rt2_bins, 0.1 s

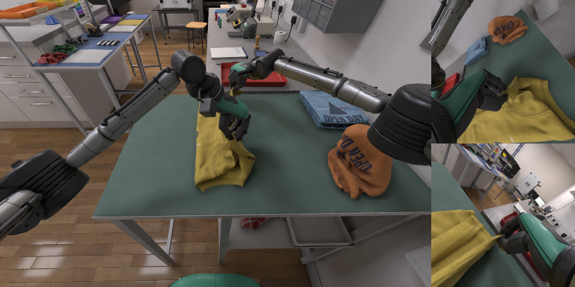R 747 -78 965, 28 7 -96, 85 44 28, 0, tips 17 46 121, 22 58 126, 4 54 124, -12 50 121, -28 52 110. L 461 -44 982, -1 4 -100, -24 97 5, 0, tips 16 -46 121, 23 -57 126, 4 -55 124, -12 -51 122, -28 -53 109. Base. Head 0 42. Camera 125 0 1324, 68 0 -74, 0 -100 0

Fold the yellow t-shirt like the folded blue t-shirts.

0 128 131 127 131 128 128 255 128 128 128 128 128 128 128 128 128 128 128 128 128 128 128 128 133 126 130 129 131 255 128 128 128 128 128 128 128 128 128 128 128 128 128 128 128 128 128 128 128 128
